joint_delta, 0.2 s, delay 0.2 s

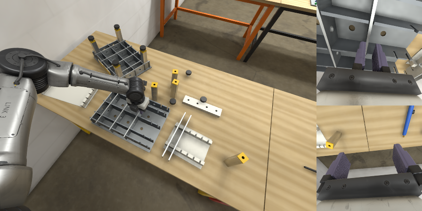R joints -32 127 15 101 119 -64 20, 480 -449 310, 0 0 -100, 0 -100 0, 94. L joints 90 44 -119 103 82 -61 58, 492 243 82, 0 0 -100, -5 -100 0, 18. Torso joints 372. Base. Head 23 60. Camera 221 26 704, 46 19 -87, 39 -92 0

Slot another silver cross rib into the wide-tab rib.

R501501500500501498500500 L520415518521513474582500 T499 B500500500
